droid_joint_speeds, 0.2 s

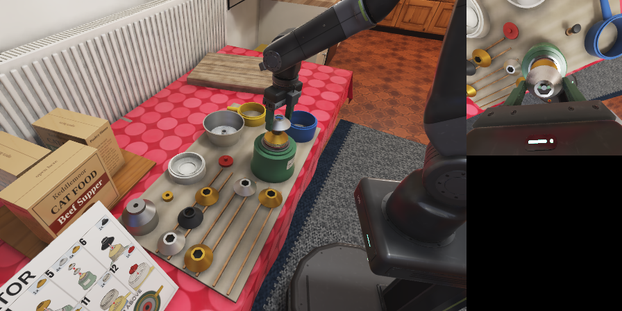R joints 23 30 99 0 51 18, 421 -226 215, 0 0 -100, -66 -75 0, 74. Torso joints 478. Base. Camera 458 432 687, 11 -71 -69, -99 -15 0

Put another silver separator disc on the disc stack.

[0.00, 0.23, 0.10, 0.00, -0.34, 0.00, 0.41, 0.000, 0.000, 0.000, 0.00]
